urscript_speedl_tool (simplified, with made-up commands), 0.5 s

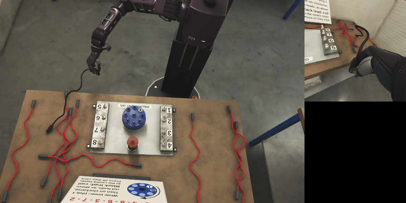R -221 1119 730, 26 92 -29, -75 1 -66, 10, tips 10 29 105, 19 52 108, 3 51 109, -8 34 55, -18 32 50. Base. Camera 2069, 7 90 44, 100 -8 0

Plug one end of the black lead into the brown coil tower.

speedl(in_tool([-0.060, 0.160, -0.153, 0.03, 0.00, -0.06]), a=5)
rq_move(255)
set_thumb([0.000, 0.000, 0.000])
set_index([0.000, 0.000, 0.000])
set_middle([0.000, 0.000, 0.000])
set_ring([0.000, 0.000, 0.000])
set_little([0.000, 0.000, 0.000])
set_base([0.000, 0.000, 0.000])
